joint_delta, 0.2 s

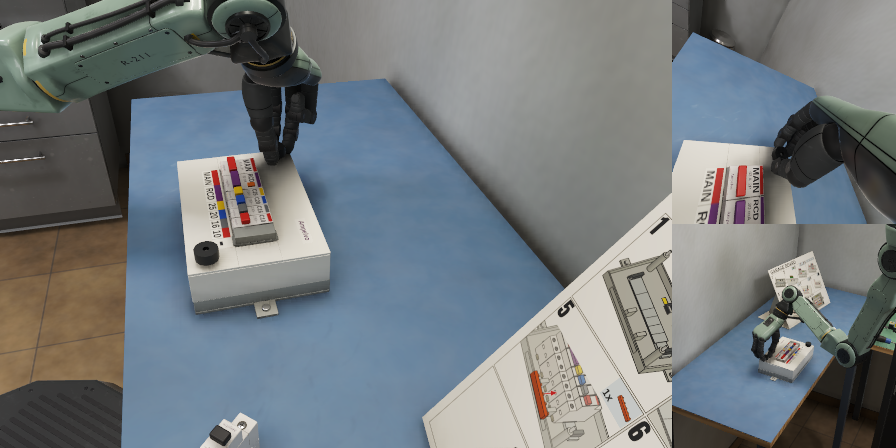R joints 70 11 101 38 -104 -71, 349 -370 80, 0 0 -100, 97 24 0, 15, tips 20 38 148, 31 74 150, 8 72 149, -14 51 68. Torso joints 741. Base. Camera -196 -732 451, 71 35 -61, 46 -89 3

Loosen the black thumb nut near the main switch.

R502498502501496496501t500499500i500501500m502500500r500498500
